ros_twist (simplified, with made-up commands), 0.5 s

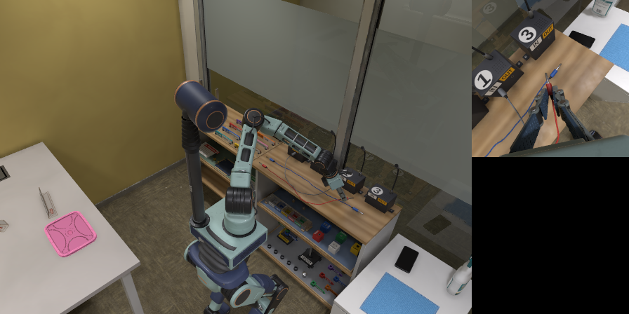R 527 -202 91, 38 -27 -88, -60 -80 -1, 12. Base. Camera -691 -746 1351, 53 56 -63, 72 -69 -1

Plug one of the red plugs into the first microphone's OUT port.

twist: {linear: {x: 0.040, y: 0.033, z: -0.010}, angular: {x: -0.01, y: -0.01, z: 0.71}}
gripper: {position: 0.000}
cmd_vel: {linear: {x: 0.000, y: 0.000}, angular: {z: 0.000}}
